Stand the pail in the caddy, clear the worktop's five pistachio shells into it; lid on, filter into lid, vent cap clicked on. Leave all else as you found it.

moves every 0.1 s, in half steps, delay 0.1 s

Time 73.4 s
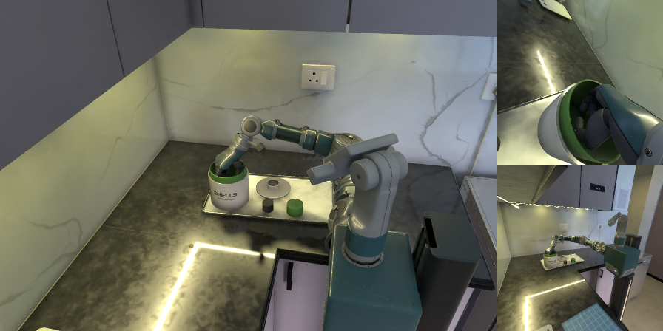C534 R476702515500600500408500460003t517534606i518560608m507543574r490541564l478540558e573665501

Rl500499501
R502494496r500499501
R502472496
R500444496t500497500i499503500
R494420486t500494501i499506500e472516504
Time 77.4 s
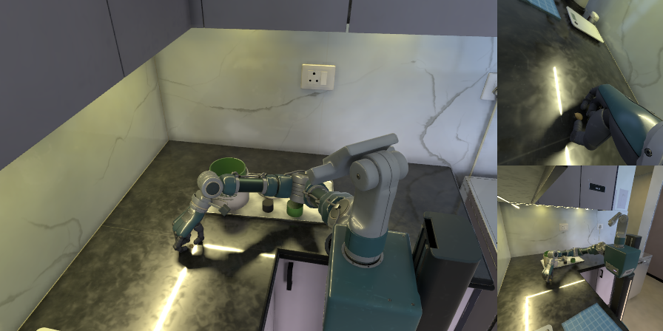C534 R445725459499600500421499438013t517527606i517566607m507543574r490540566l478539560e541695494

Rt500505500i500496501
R502500498
R504500498500500500500i500495501
Rt500502500i501495500
Ri501495500
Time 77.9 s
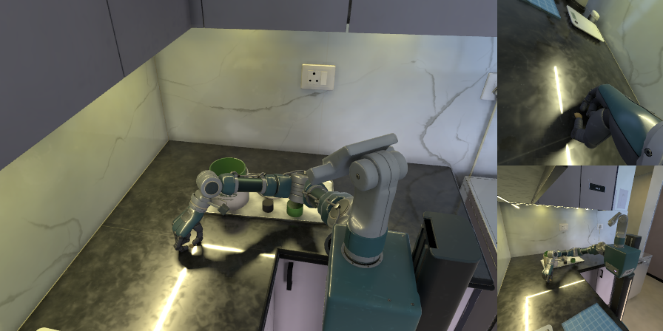C534 R445725459500600500421500439005t517532606i518561608m507543574r490540566l478539560e540695494

Rt500502500i501495500
Rt500503500i500495500
Rt500503500i500495500
Rt500500499i500499499
Rt501502498i501497498m500500499r500501498l501500498
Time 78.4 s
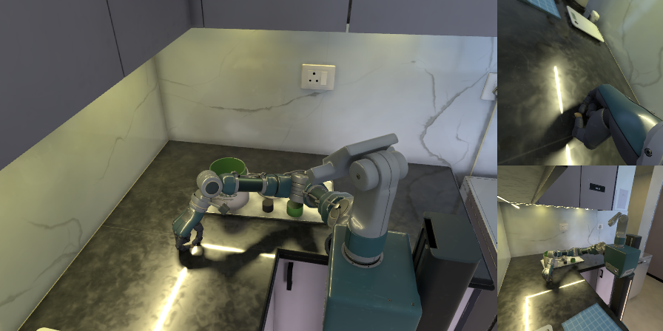C534 R446725459500600500421500439001t517534607i518557609m507543574r490540566l478539560e540695494

Rt501503497m500500497r500500497
Rt501504498i501496498r500500497l501501497
Rm500500497r500500497
Rm500500497r500500497l501500498
Rm500500497r500500497l500500498
Rm500500497r500500497l500500498
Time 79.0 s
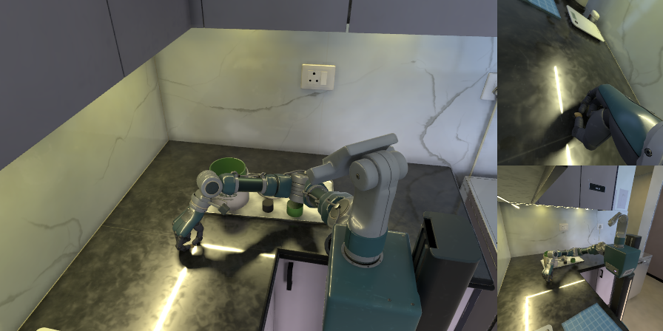C534 R446725459501600500421500439001t518534606i519557608m507544570r490540562l479540556e540695494

hold
R502498498m500500497r500501498l500501498
R502494498
R502490500
R504486502m500501499r499501499l500501499
